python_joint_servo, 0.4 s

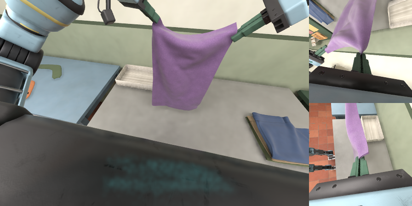R joints 98 36 -47 85 98 -96 -42, 519 -165 498, 20 58 -79, 97 0 25, 2. L joints 104 39 -57 103 84 -77 -154, 515 104 533, 55 -54 -64, 66 75 -7, 3. Torso joints 508. Base. Head 12 52. Camera 99 16 626, 60 13 -79, 21 -98 0
right.servo_j([1.707, 0.632, -0.816, 1.490, 1.716, -1.682, -0.741])
right.gripper.move(0.002)
left.servo_j([1.820, 0.678, -0.988, 1.802, 1.466, -1.347, -2.688])
left.gripper.move(0.003)
torso.move(0.508)
base.move(0.000, 0.000, 0.000)
head.move(0.208, 0.908)

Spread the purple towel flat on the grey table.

right.servo_j([1.706, 0.632, -0.816, 1.489, 1.715, -1.681, -0.742])
right.gripper.move(0.000)
left.servo_j([1.820, 0.677, -0.989, 1.801, 1.464, -1.347, -2.690])
left.gripper.move(0.000)
base.move(0.020, -0.067, 0.002)
head.move(0.206, 0.908)
